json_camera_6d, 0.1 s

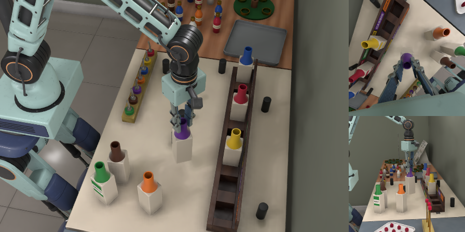R 23 17 1138, 0 63 78, -81 46 -37, 26. Base. Camera 1903, 0 -63 -77
{"arm": {"position": [0.023, 0.017, 1.138], "rotation": [0.592, 0.629, -0.505, -0.806, 0.460, -0.372], "gripper": 0.026}, "base": [0.000, 0.000, 0.000]}

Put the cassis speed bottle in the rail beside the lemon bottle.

{"arm": {"position": [0.040, 0.022, 1.128], "rotation": [0.717, 0.540, -0.442, -0.697, 0.557, -0.451], "gripper": 0.000}, "base": [0.000, 0.000, 0.000]}
